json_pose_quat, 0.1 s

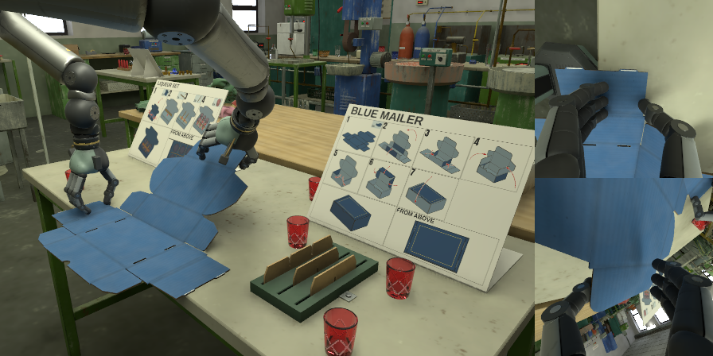R 704 -44 930, 20 70 -68, -66 61 44, 80, tips 0 -50 145, 23 48 147, 0 48 147, -23 48 147. L 475 210 800, -1 0 -100, 100 2 -1, 43, tips 0 30 145, 23 -30 147, 0 -31 147, -23 -31 147. Base. Camera 99 -822 1220, 65 68 -33, 72 -69 -1
{"right": {"position": [0.704, -0.044, 0.930], "rotation": [0.227, -0.295, 0.868, 0.328], "gripper": 0.080, "thumb": [0.000, -0.050, 0.145], "index": [0.023, 0.048, 0.147], "middle": [0.000, 0.048, 0.147], "ring": [-0.023, 0.048, 0.147]}, "left": {"position": [0.475, 0.210, 0.800], "rotation": [0.002, -0.698, -0.716, 0.004], "gripper": 0.043, "thumb": [0.000, 0.030, 0.145], "index": [0.023, -0.030, 0.147], "middle": [0.000, -0.031, 0.147], "ring": [-0.023, -0.031, 0.147]}, "base": [0.000, 0.000, 0.000]}

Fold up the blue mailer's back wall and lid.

{"right": {"position": [0.678, -0.033, 0.970], "rotation": [0.199, -0.256, 0.882, 0.341], "thumb": [0.000, -0.049, 0.145], "ring": [-0.023, 0.047, 0.147]}, "left": {"position": [0.474, 0.210, 0.785], "rotation": [-0.001, -0.698, -0.716, 0.001], "gripper": 0.051, "thumb": [0.000, 0.037, 0.147], "index": [0.023, -0.031, 0.148], "middle": [0.000, -0.031, 0.148], "ring": [-0.023, -0.031, 0.148]}}
